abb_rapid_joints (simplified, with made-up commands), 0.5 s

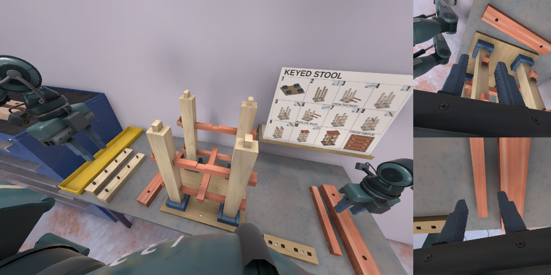R joints 64 70 -80 98 80 -78 19, 426 -391 135, -2 0 -100, 16 -99 0, 42. L joints 77 102 -62 123 -68 94 122, 292 397 348, 4 -22 -97, 99 14 0, 37. Torso joints 394. Base. Head 15 41. Camera 111 22 630, 73 20 -65, 26 -97 0
T_ROB_R: MoveAbsJ [63.7,69.6,-79.9,97.7,79.5,-78.0,19.3], v10, fine, tool0;
T_ROB_R: g_MoveTo 41.5;
T_ROB_L: MoveAbsJ [77.3,102.0,-62.3,122.6,-68.4,94.4,121.8], v10, fine, tool0;
T_ROB_L: g_MoveTo 36.9;
Set_torso [393.5];
Set_base [0.0,0.0,0.0];
Set_head [14.9,40.6];

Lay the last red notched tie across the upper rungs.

T_ROB_R: MoveAbsJ [61.8,63.6,-80.8,89.4,77.9,-74.2,26.4], v100, fine, tool0;
T_ROB_L: MoveAbsJ [78.3,119.4,-60.9,135.7,-72.3,99.1,123.2], v200, fine, tool0;
Set_torso [392.5];
Set_base [-0.1,-0.1,0.0];
